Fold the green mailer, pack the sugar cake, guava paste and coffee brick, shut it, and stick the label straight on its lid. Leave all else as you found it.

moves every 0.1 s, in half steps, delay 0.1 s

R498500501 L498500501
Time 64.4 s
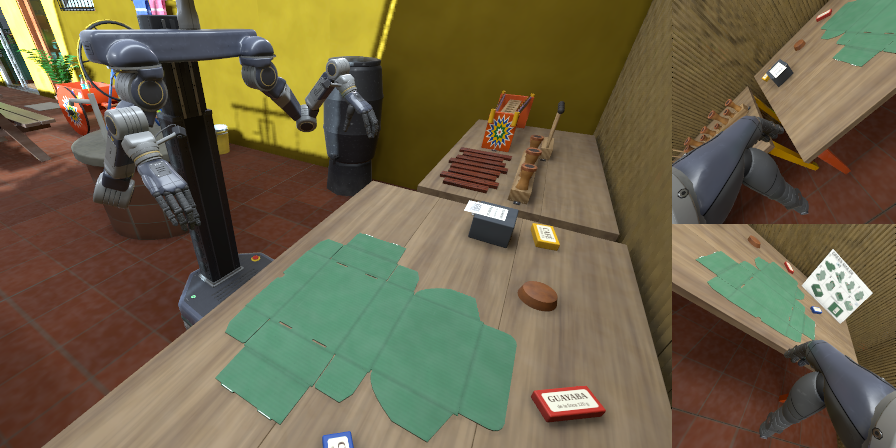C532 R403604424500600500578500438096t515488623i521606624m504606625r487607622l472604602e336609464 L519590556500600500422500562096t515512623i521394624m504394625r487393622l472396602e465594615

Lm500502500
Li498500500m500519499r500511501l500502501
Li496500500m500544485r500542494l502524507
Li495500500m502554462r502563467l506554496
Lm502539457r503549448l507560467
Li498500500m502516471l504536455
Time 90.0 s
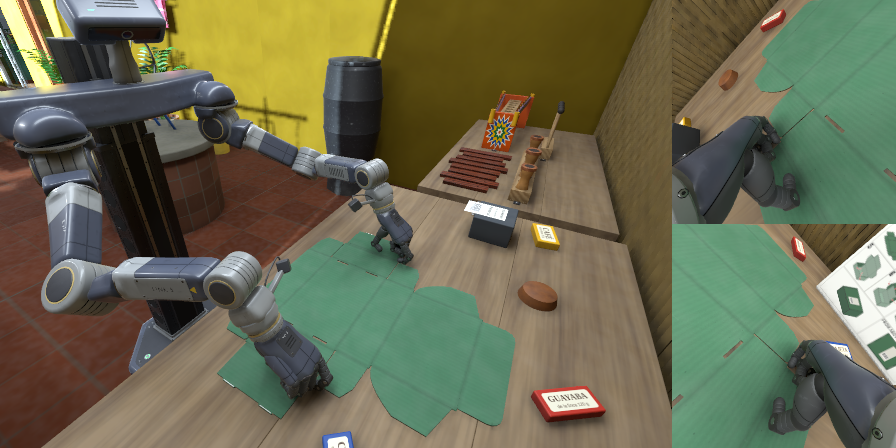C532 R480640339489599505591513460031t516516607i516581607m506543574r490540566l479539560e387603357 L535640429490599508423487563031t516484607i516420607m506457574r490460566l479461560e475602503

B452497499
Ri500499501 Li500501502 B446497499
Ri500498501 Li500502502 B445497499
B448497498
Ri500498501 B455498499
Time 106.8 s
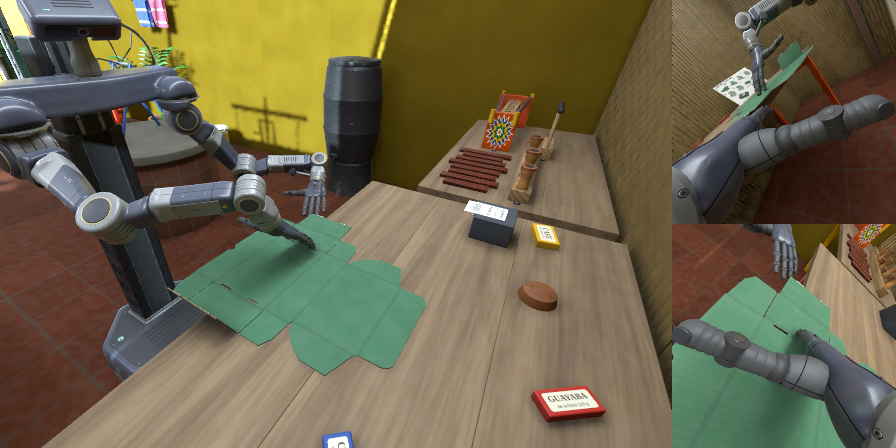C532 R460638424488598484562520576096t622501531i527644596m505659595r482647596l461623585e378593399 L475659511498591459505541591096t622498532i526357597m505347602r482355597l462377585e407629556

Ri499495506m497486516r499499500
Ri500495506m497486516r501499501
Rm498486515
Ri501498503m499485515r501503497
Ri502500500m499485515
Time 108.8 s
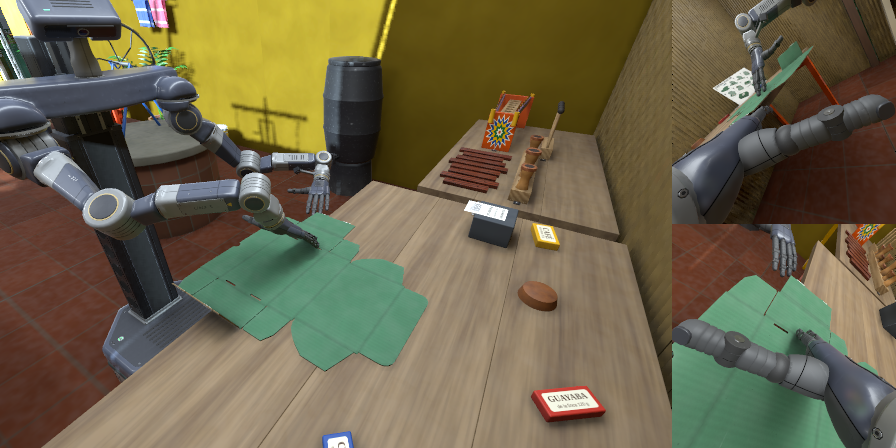C532 R462639426487598484564521574096t622501531i527648592m505661591r483647595l461623585e380592402 L478658515497591459507541591096t622498532i526357597m505347602r482355597l462377585e411625557

Ri500499500m499487516r499493508
Ri500496505m499486516r499499500 L499502498
R491514495m499486516r499504494
Rm500486515r500505493
hold
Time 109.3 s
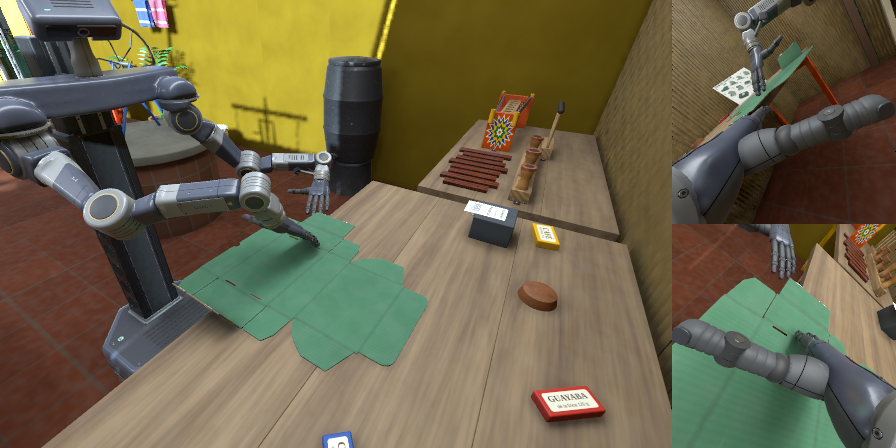C532 R463638427488598484563520575096t622501531i527644597m504658596r481646595l461623585e380592402 L478659515497591459507541591096t622498532i526357597m505347602r482355597l462377585e411626557

Ri501505493r501499501
Rm502486515r501497504 L499500498
Ri501505493 L503498475500506500500
Ri500500499m503486515 L505494449500510500500
Ri499498503r500499501 L510472456504510499500
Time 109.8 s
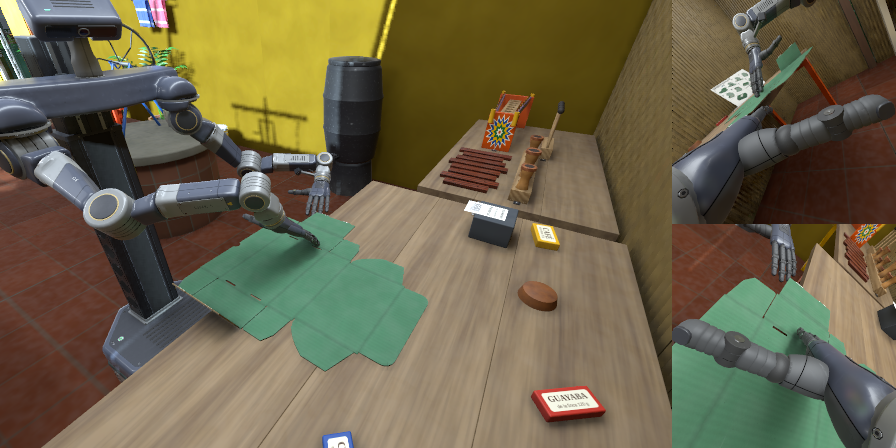C532 R463638427488598485564520575096t622501531i527648591m504658596r483646596l461623585e380592402 L479658509495591459510541591096t622498532i526357597m505347602r482355597l462377585e413625555

Ri499495506 L514446476506512498500
Rr500499501 L513432481510518497500
R491514495 L512428477516522497500m498499498
L521436465517524496500m497496495
Rm501486515 L533448452516526495500m496493490e570426469
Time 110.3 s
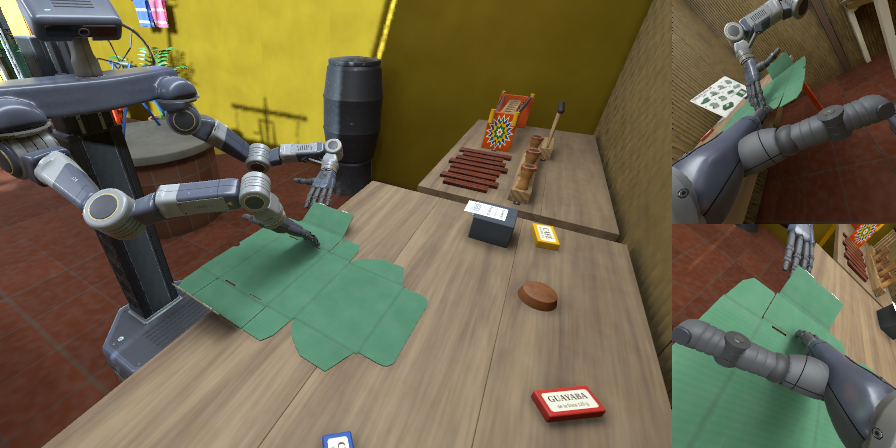C532 R463638427488598485564519574096t622501531i526643597m505658596r483645597l461623585e380592402 L483643504492595470525531592096t622498532i526357597m505350606r482355598l462377585e422617553

L542458445515526493500m496490487
Rm500486515 L543464439515526493500m497489485
Rm499486515 L535468432516524492500m499492490
Rm499486515 L526472424520520489500m501496496
L509488426521516488500m504503505
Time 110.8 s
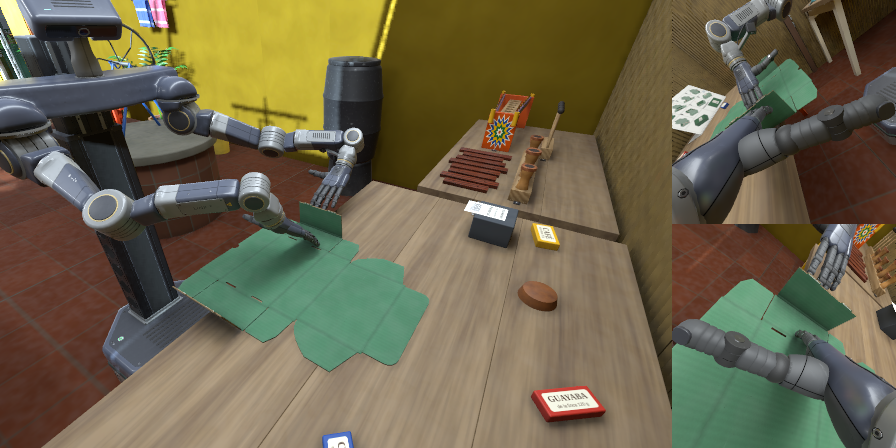C532 R463638427488598485564519575096t622501531i526643597m505657597r483645597l461623585e379592401 L494633488493599488548514586096t622498532i526357597m502341594r482355598l462377585e440595538

Rm499487514 L493502431520512486500m505507510
L490506456512506490500m504512514
Lm500513514
Rm500487514 L499502498502500499500m497507508
Rm501487514 L500502500m494502501
